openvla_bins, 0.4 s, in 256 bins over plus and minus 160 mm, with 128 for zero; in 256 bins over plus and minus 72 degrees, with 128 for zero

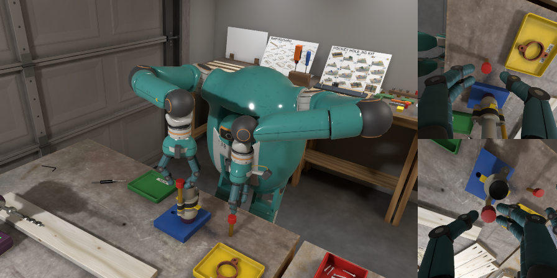R -83 119 930, -5 89 46, 100 7 -3, 29, tips 0 -23 145, 12 23 146, -12 22 146. L 82 184 949, -5 89 46, -37 41 -83, 41, tips 0 30 145, 12 -29 147, -12 -29 147. Base. Camera 721, 4 -89 -45

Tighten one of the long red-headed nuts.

129 128 127 132 48 86 58 128 128 128 128 128 128 128 128 128 128 128 128 128 128 128 84 128 128 128 128 128 128 128 128 128 128 128 128
